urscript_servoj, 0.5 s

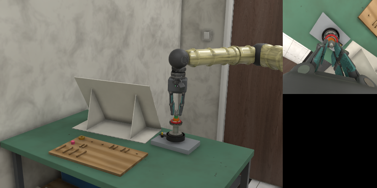R joints 145 95 34 126 -94 -91 132, 502 -509 164, 1 0 -100, 99 -15 1, 22. Torso joints 694. Base. Camera 602 861 614, 4 -96 -27, -100 -4 0
servoj([2.5262, 1.6606, 0.6018, 2.2039, -1.6409, -1.5958, 2.2985])
rq_move(205)
set_torso([0.694])
set_base([0.000, 0.000, 0.0000])

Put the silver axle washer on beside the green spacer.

servoj([2.5213, 1.6579, 0.5957, 2.2036, -1.6458, -1.5851, 2.3002])
rq_move(218)
set_base([0.000, 0.000, 0.0005])
